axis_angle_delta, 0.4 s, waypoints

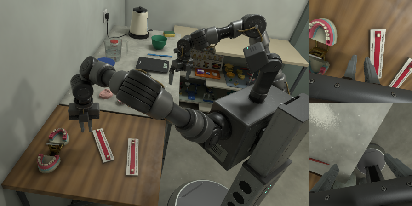R 453 60 121, 0 0 -100, 0 -100 0, 110. L 374 621 88, 1 0 -100, -44 -90 0, 18. Base. Camera -297 838 774, 61 -51 -61, -58 -81 10

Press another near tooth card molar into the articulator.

right position: 0.0 0.0 0.0; rotation: 0.29 -0.96 -0.05 0.1
left position: -9.7 -13.3 -0.9; rotation: -0.03 0.07 -1.00 5.3
base: 0.0 0.0 0.0
